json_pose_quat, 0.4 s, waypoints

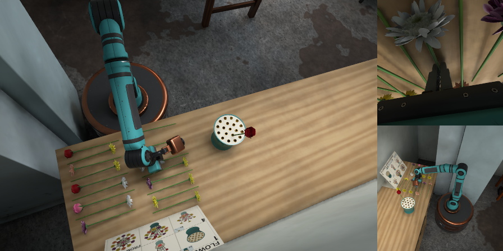R 601 -49 819, 8 43 -90, -98 19 0, 4. Base. Camera 832 -184 1968, -26 28 -92, 51 85 11
{"arm": {"position": [0.601, -0.049, 0.819], "rotation": [0.173, -0.621, 0.751, 0.142], "gripper": 0.004}, "base": [0.000, 0.000, 0.000]}

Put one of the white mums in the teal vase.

{"arm": {"position": [0.601, -0.046, 0.851], "rotation": [0.171, -0.626, 0.748, 0.139], "gripper": 0.006}}
